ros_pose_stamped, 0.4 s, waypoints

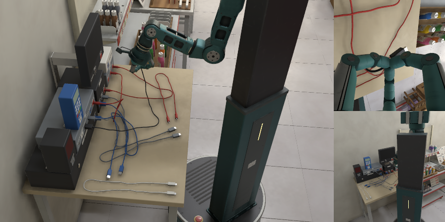R 366 244 158, 40 -19 -90, 25 -92 30, 1, tips 0 -6 137, 7 4 134, -10 6 136. Base. Camera -850 950 1220, 59 -42 -69, -57 -82 1
pose: {position: {x: 0.3658, y: 0.2443, z: 0.1576}, orientation: {x: 0.962, y: 0.153, z: 0.189, w: 0.127}}
gripper: {position: 0.0006}
thumb: {thumb_x: 0.0000, thumb_y: -0.0062, thumb_z: 0.1372}
index: {index_x: 0.0073, index_y: 0.0042, index_z: 0.1344}
middle: {middle_x: -0.0097, middle_y: 0.0056, middle_z: 0.1364}
base: {forward: 0.0000, left: 0.0000, turn_left: 0.000}

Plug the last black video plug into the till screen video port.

pose: {position: {x: 0.3409, y: 0.3284, z: 0.1890}, orientation: {x: 0.864, y: 0.449, z: 0.224, w: 0.048}}
gripper: {position: 0.0122}
thumb: {thumb_x: 0.0000, thumb_y: 0.0138, thumb_z: 0.1193}
index: {index_x: -0.0116, index_y: -0.0068, index_z: 0.1153}
middle: {middle_x: 0.0142, middle_y: -0.0084, middle_z: 0.1125}
base: {forward: 0.0001, left: 0.0000, turn_left: 0.000}
